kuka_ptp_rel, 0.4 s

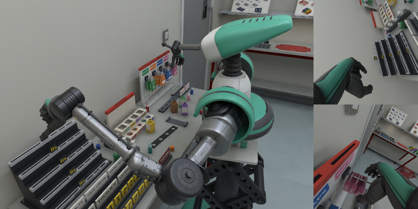R joints 109 75 -119 56 -118 66 -84, 457 -759 1018, 22 -6 -97, -19 -98 2, 72, tips 15 4 125, 21 90 126, 4 91 126, -12 89 122, -28 89 109. L joints 65 78 -29 90 99 -71 -74, 536 452 1250, 64 27 -72, -38 92 1, 24, tips 15 -20 124, 15 -74 126, 6 -43 74, -10 -40 66, -21 -39 59. Torso joints 314. Base. Camera 12 887 1675, 30 -81 -51, -94 -33 -3

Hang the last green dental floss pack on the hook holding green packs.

R: PTP_REL {A1 10.00, A2 2.14, A3 -1.03, A4 8.84, A5 -4.71, A6 13.67, A7 5.43}
R: GRIP(84.0)
R: SET_thumb({thumb_x 0.0, thumb_y -1.5, thumb_z 0.0})
R: SET_index({index_x 0.0, index_y 1.5, index_z 0.0})
R: SET_ring({ring_x 0.0, ring_y 1.7, ring_z 0.1})
R: SET_little({little_x -0.4, little_y 3.8, little_z -1.4})
L: PTP_REL {A1 0.45, A2 -0.14, A3 -0.44, A4 -0.18, A5 -0.07, A6 -0.03, A7 -0.03}
L: GRIP(24.0)
